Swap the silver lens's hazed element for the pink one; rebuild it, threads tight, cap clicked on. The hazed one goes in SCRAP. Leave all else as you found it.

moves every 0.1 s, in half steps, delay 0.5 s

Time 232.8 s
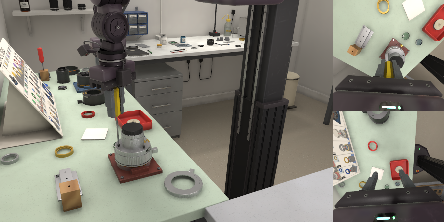C524 R452577497500600500592500540062e451473563 L468579423500600499566501575020e511463383

L503502500501520498500
hold
L504502501500500500500
hold
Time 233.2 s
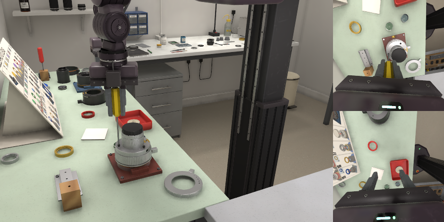C524 R452576497500600500592500540062e451474563 L469579423500600499600500500020e510462383

L503500500
L503490500500496500500
L503480500500484500500
L502484501500444500500
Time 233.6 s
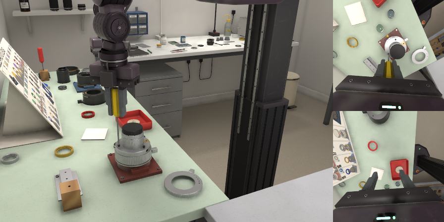C524 R452577497500600500592500540062e451474563 L469579423500600500596500472020e510460384

L502494501500404500500
L501498498500388500500
L498500496500384500500
L500500497502384501500
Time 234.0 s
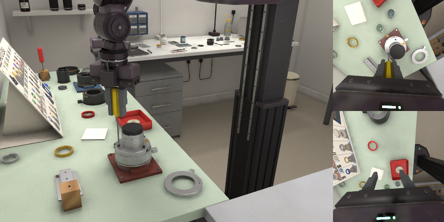C524 R452577497500600500592500540062e451474563 L469579423500600500596500473020e510460384

L500500497499384502500
L501500498500384500500
L501500498500384500500
L502500497500386500500e505526497
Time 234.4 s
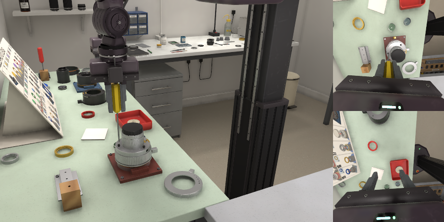C524 R452576497500600500592500540062e451474563 L468577423500600500594500534020e512464381

L504498495500386500500
L502498497499384502500
L505500497500384500500
L505500497500384500500e507522498
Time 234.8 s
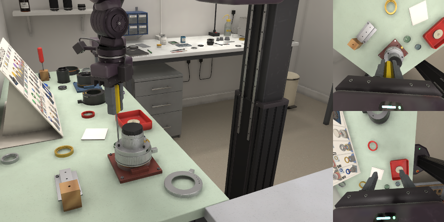C524 R452577497500600500592500540062e451474563 L468577423500600500532500595020e515472378

L504500498500384500500
L504500501500384500500
L507500501500384500500e499504502
L506500499500384500500
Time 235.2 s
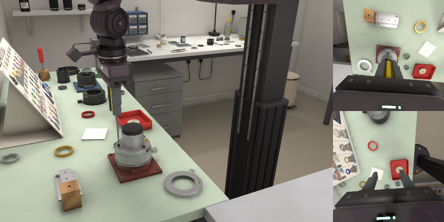C524 R452577497500600500592500540062e451474563 L468577422500600500447500585020e517478376

L504498501500384500500e500500500
L507500501500384500500e499500502
L505498504500384500500e495496503
L505500504500384500500e495498503
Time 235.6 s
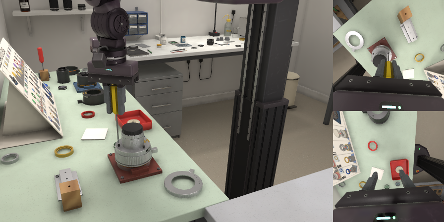C524 R452577497500600500592500540062e451473563 L468577421500600500401500512020e520483375

L505498504500384500500e495498503
L505500504500384500500e498504503
L502500504500392500500
L502498501502434501500
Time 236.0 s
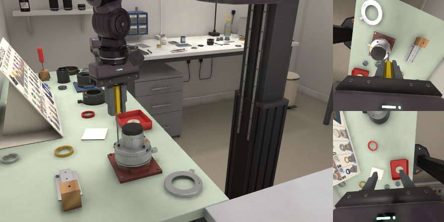C524 R452576497500600500592500540062e451473563 L469577421500600500429500430020e520483375

L503498500502478501500
L503498500500496500500
hold
hold
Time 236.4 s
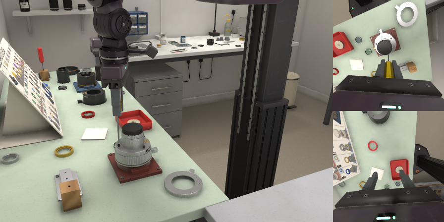C524 R452576497500600500592500540062e451474563 L469578422500600500510500400020e520483375

L503506500
L503514500500508500500
L504510498500550500500e492490504
L502502497500594500500e490478503
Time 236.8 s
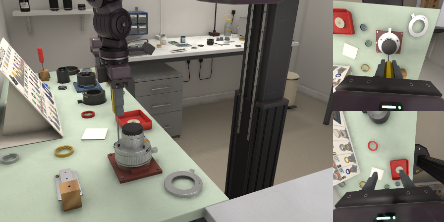C524 R452577497500600500592500540062e451473563 L469578422500600500539500408020e520484375

L502502497500612500500
L502502497500616500500e488476506
L501502498500618500500
L500502497500618500500e485472509
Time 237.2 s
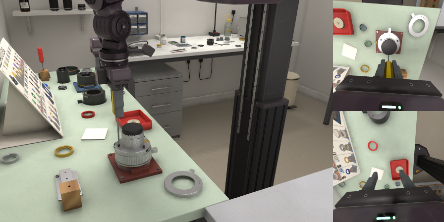C524 R452577497500600500592500540062e451473563 L469579423500600500536500407020e520485375

L500502497500616500500
L500502500499616502500
L500502500499616502500e485470513
L499502502500618500500
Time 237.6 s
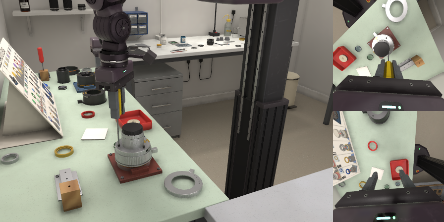C524 R452577497500600500592500540062e451473563 L469579422500600500459500409020e518480376

L499502502500618500500
L500502503502616501500e485468516
L500502503502616501500
L502502504500616500500
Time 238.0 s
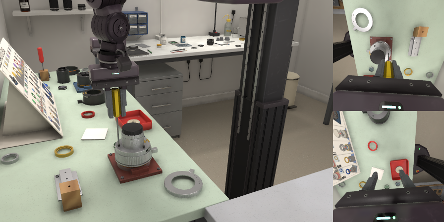C524 R452577497500600500592500540062e451473563 L469579421500600500403500475020e516474377

L502502504500616500500e489488514
L502502504502618501500e498506503
L505502504502618501500e500510500
L505502504502616501500e496502505
